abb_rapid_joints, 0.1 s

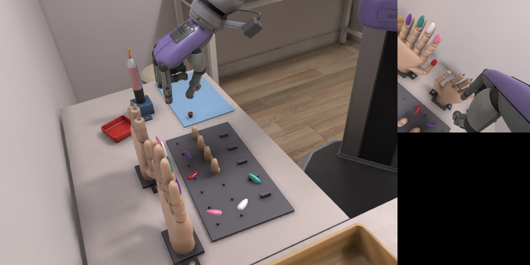R joints 22 94 125 -18 -57 16, 701 -313 980, -3 -14 -99, 80 -59 6, 9, tips 15 27 122, 15 67 123, 7 34 84, -9 31 77, -18 32 69. Torso joints 630. Base. Camera 1126 35 1312, -64 -47 -61, -52 85 -11
MoveAbsJ [22.4,94.2,125.1,-18.1,-56.8,16.4], vmax, fine, tool0;
g_MoveTo 8.6;
Set_thumb [14.8,27.2,121.9];
Set_index [15.3,67.5,122.9];
Set_middle [6.8,34.1,83.7];
Set_ring [-8.8,31.3,77.2];
Set_little [-18.2,31.6,68.8];
Set_torso [630.0];
Set_base [0.0,0.0,0.0];

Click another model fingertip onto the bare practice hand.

MoveAbsJ [25.8,91.7,91.1,-13.8,-54.5,14.4], vmax, fine, tool0;
g_MoveTo 9.8;
Set_thumb [14.4,27.7,121.1];
Set_index [15.4,67.5,122.7];
Set_middle [5.8,36.5,87.0];
Set_ring [-8.8,31.5,77.9];
Set_little [-18.1,32.3,70.1];
Set_base [0.2,0.1,0.0];
